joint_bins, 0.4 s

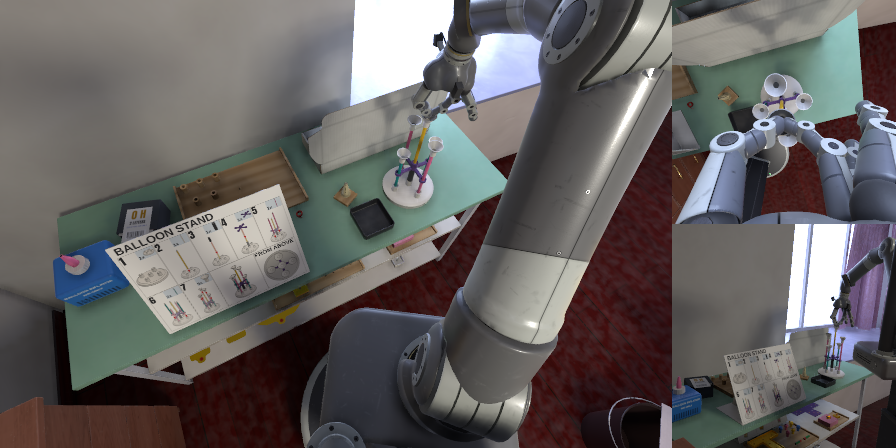R joints 12 33 16 89 -24 58 63, 702 -1 339, 17 4 -99, 27 -96 1, 0, tips 0 -10 174, 30 101 174, 0 6 176, -30 103 173. Torso joints 866. Camera 3 165 938, 48 6 -87, 12 -99 0

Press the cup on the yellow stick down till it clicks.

128 114 128 122 127 148 119 73 128 91 139 128 145 116 128 178 147 128 146 114 128
